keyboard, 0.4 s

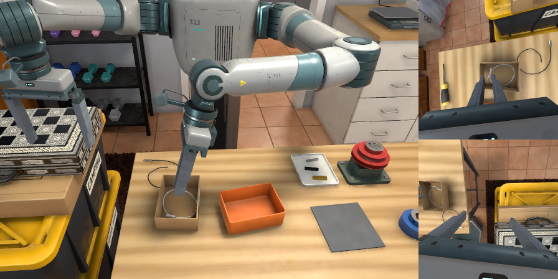R -342 427 541, 0 100 0, -99 0 11, 128. L -69 520 479, -27 93 -24, -13 21 97, 20. Camera 1475, 0 62 78, 100 0 0

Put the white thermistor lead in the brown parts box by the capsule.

L> d6 r53 w4 i3 q5 l5
